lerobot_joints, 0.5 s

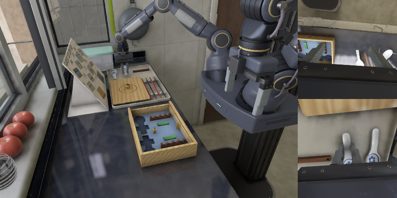R joints 18 49 -20 67 -3 55 61, 529 -475 36, 0 0 -100, 100 0 0, 17. L joints -17 -10 -25 109 -25 79 -3, 311 347 276, 0 0 -100, 0 100 0, 110. Torso joints 524. Base. Camera 639 733 557, -18 -84 -52, -97 23 -4
{"right_j1.pos": 17.5, "right_j2.pos": 48.9, "right_j3.pos": -20.5, "right_j4.pos": 67.3, "right_j5.pos": -2.8, "right_j6.pos": 55.4, "right_j7.pos": 61.5, "right_grip.pos": 15, "left_j1.pos": -17.5, "left_j2.pos": -10.1, "left_j3.pos": -25.0, "left_j4.pos": 109.0, "left_j5.pos": -24.7, "left_j6.pos": 78.6, "left_j7.pos": -2.7, "left_grip.pos": 100, "t1.pos": 524.1, "forward.pos": 0.0, "left.pos": 0.0, "turn_left.pos": 0.0}

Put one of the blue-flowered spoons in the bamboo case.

{"right_j1.pos": 8.7, "right_j2.pos": 40.6, "right_j3.pos": -19.6, "right_j4.pos": 74.4, "right_j5.pos": -7.1, "right_j6.pos": 58.8, "right_j7.pos": 58.2, "right_grip.pos": 0, "left_j1.pos": -17.5, "left_j2.pos": -10.1, "left_j3.pos": -25.0, "left_j4.pos": 108.9, "left_j5.pos": -24.7, "left_j6.pos": 78.6, "left_j7.pos": -2.7, "left_grip.pos": 100, "t1.pos": 524.1, "forward.pos": 0.0, "left.pos": 0.0, "turn_left.pos": 0.0}
